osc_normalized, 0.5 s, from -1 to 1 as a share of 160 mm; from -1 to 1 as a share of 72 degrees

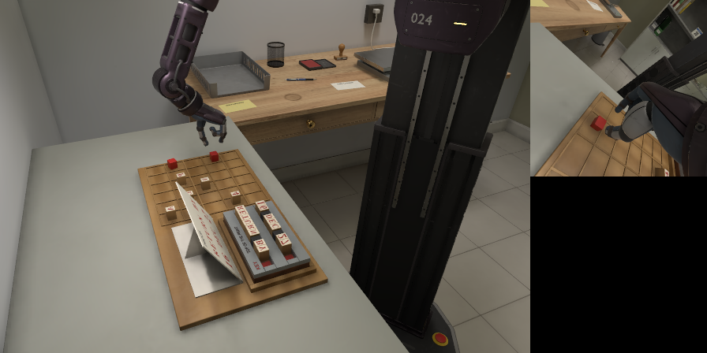R 161 -485 76, 0 1 -100, -82 57 0, 16, tips 13 19 105, 13 59 106, 6 36 62, -8 33 56, -18 33 50. Base. Camera 874 130 591, -70 -44 -56, -54 84 0

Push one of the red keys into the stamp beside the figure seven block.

[0.003, 0.000, -0.005, 0.000, 0.000, 0.000, 0.59, 0.000, 0.000, 0.000, 0.000, 0.000, 0.000, 0.000, 0.000, 0.000, 0.000, 0.000, 0.000, 0.000, 0.000, 0.000, 0.000, 0.000, 0.000]
